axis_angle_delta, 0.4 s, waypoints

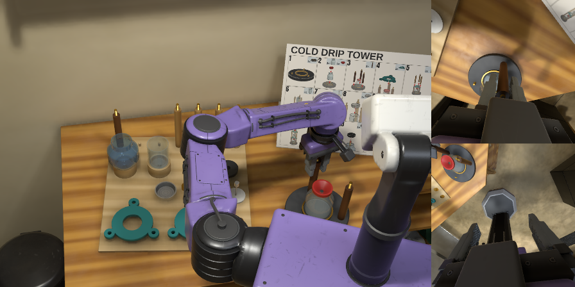R 342 -109 409, 0 0 -100, 0 -100 0, 94. L 569 123 122, 0 1 -100, 65 -76 -1, 27. Base. Camera -529 100 1377, 65 17 -74, 28 -96 2

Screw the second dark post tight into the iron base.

right position: 0.1 0.0 0.1
left position: 0.0 0.0 0.0; rotation: 0.00 -0.01 1.00 27.5; gripper: 1.6
base: 0.0 0.0 0.0
